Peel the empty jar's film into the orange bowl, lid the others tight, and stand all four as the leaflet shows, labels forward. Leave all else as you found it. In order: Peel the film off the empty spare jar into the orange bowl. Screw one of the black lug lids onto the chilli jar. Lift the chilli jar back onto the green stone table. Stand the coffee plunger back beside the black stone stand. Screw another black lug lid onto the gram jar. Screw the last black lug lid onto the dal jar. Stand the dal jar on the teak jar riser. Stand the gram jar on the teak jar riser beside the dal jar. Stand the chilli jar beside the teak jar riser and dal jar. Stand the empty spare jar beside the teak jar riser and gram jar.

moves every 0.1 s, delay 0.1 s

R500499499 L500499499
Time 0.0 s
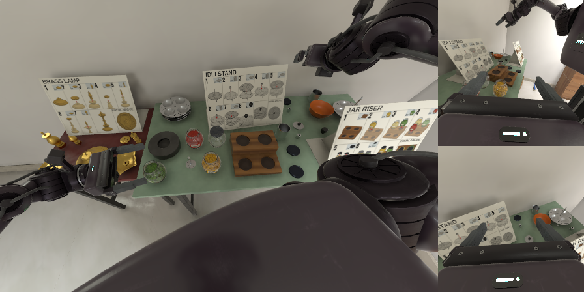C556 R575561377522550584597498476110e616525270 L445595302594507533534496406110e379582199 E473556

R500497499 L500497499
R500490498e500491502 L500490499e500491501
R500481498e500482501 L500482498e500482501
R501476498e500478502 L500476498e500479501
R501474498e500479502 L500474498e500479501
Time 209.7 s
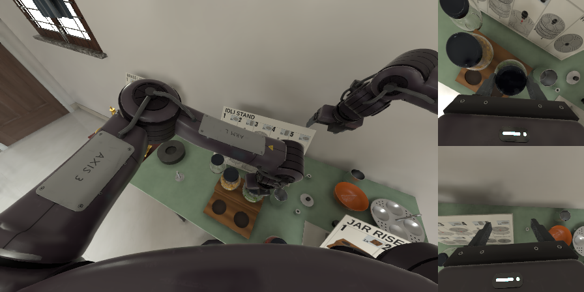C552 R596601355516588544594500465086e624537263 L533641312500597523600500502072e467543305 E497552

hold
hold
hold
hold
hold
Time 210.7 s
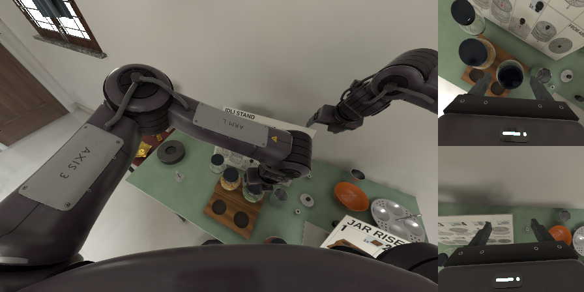C552 R596601355516588544594500465086e624537262 L533632312500597523600500502085e466537304 E497551

hold
hold
hold
L499499499 B499500499
B490500489
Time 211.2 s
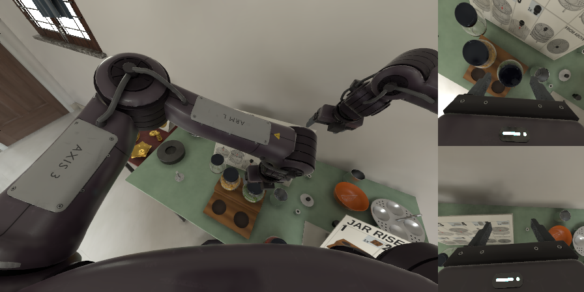C552 R596601355516588544594500465086e624537262 L533628312499597523600500502085e466533303 E497552

B475499472
B461499457
B454498449
B456498451
B466499463
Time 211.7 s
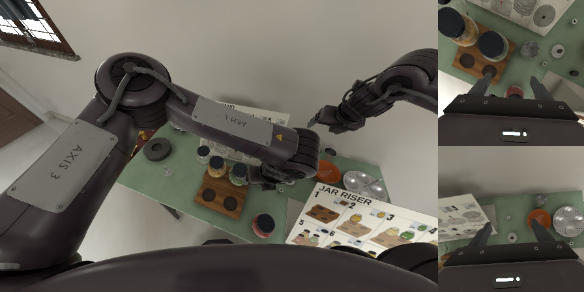C552 R596601354516588545594501465086e622538266 L533628311499597523600500502085e464533305 E497551

B483500481
hold
hold
hold
hold
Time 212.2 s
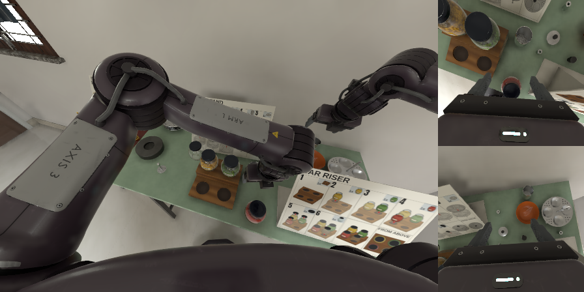C552 R596602355516588544594500466086e624536262 L533629312500597523600500502085e466533302 E497551

hold
hold
hold
hold
hold
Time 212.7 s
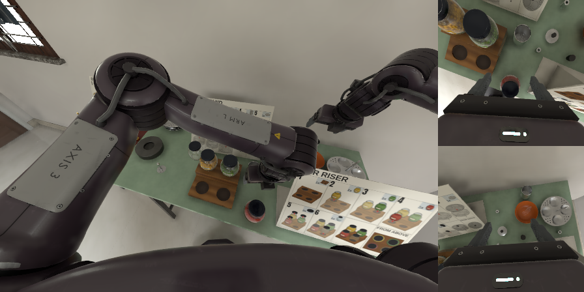C552 R596601355516588545594500465086e623537263 L533628312499597523600500502085e466533304 E497552

L501507492499492498500
L503514483498484496500
L502514483496475495500e506510500
L501512486494468494500e504507500
L501511488494466494500
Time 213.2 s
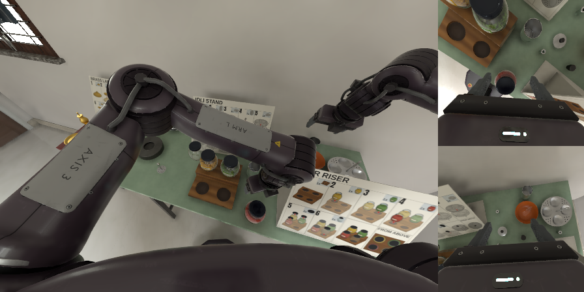C552 R596601355516588544594500465086e624537263 L534634307499598518595495532085e467537304 E497552

L500511488494465495500
L501510488494465496500e501509501
L502510487494465496500e502507500
L502510487494465497500
L501511487494466498500
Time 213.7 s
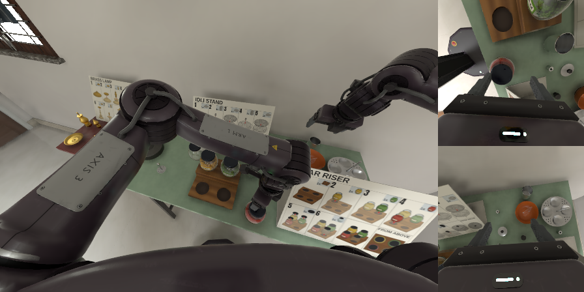C552 R596601355516588544594500465086e624537262 L536640300500600506553495585085e468543305 E497551

L501513487496474499500
L501514486497483500500
L500509490499492500500
L500502496500498500500
hold
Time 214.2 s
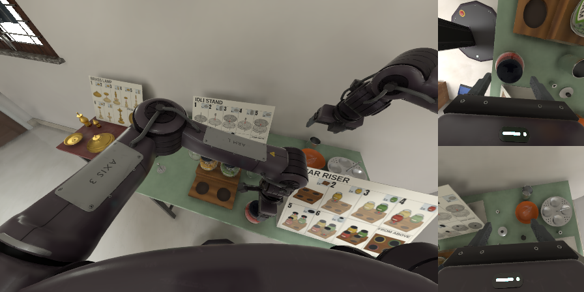C552 R596601355516588544594500465086e624537262 L537646295500600500520500598085e468553305 E497552

hold
L496509498
L494518497
L496520498
L498517499500500499460
